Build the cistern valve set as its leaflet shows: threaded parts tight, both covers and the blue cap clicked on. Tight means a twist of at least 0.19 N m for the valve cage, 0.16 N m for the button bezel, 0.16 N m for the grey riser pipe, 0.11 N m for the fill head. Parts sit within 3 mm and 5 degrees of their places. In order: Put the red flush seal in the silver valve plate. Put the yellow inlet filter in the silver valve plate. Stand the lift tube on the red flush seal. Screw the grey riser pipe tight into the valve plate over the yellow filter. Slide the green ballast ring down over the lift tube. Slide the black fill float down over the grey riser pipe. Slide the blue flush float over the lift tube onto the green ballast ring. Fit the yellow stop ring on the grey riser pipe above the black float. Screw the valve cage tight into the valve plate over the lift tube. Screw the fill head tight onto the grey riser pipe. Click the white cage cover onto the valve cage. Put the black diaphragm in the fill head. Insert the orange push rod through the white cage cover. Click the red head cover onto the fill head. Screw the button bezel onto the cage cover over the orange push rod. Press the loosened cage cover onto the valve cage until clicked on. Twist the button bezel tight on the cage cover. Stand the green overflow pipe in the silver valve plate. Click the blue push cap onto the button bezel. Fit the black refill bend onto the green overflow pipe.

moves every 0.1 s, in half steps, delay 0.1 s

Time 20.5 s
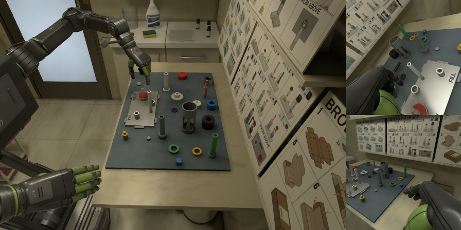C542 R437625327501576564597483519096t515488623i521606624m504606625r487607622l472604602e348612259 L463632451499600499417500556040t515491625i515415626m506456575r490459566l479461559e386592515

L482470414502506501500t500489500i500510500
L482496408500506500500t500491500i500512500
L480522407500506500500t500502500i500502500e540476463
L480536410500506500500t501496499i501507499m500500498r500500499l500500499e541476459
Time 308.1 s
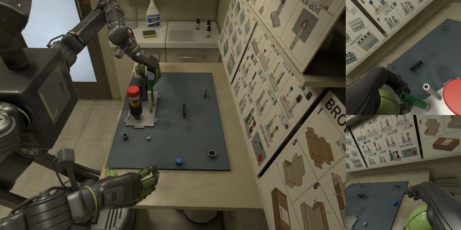C542 R473625332501557582600500498096t515488623i521606624m504606625r487607622l472604602e377607270 L475635447500600500400500503010t516467624i524441625m506443625r490457556l478458551e425583522

L499498502
L499492502
L499492502
hold
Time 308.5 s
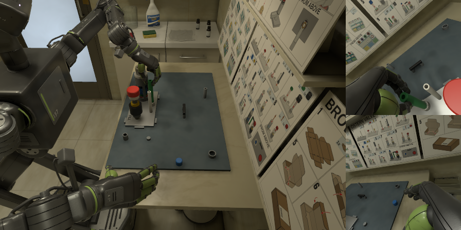C542 R473625332501557582600500498096t515488623i521606624m504606625r487607622l472604602e377607270 L475634447500600500400500503010t515467624i524440625m506442625r490457556l478458551e425583522

hold
hold
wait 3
L499498502500500497500
hold
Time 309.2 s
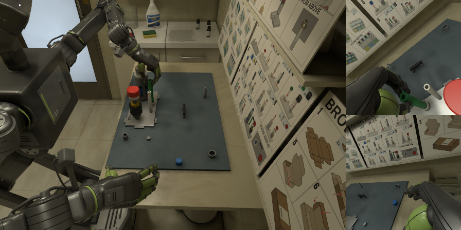C542 R473625332501557582600500498096t515488623i521606624m504606625r487607622l472604602e377607270 L475634447501600501400501503010t515467624i524440625m506442625r490457556l478458551e425583522

hold
hold
L499502502
L499508502
L499510502
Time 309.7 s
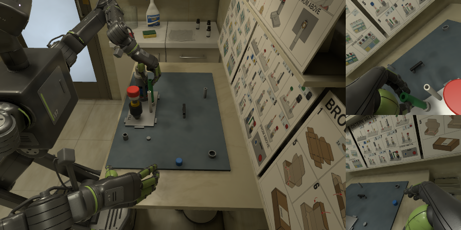C542 R473625332501557582600500498096t515488623i521606624m504606625r487607622l472604602e377607270 L475634447501600500400501503010t515467624i524440625m506442625r490457556l478458551e425583522

L500506503
hold
hold
hold
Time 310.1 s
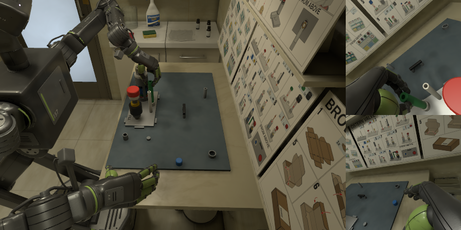C542 R473625332501557582600500498096t515488623i521606624m504606625r487607622l472604602e377607270 L475636448501600500400501503010t515467624i524440625m506442625r490457556l478458551e425584522

L499508502
L499516502
L499518502
L499514502
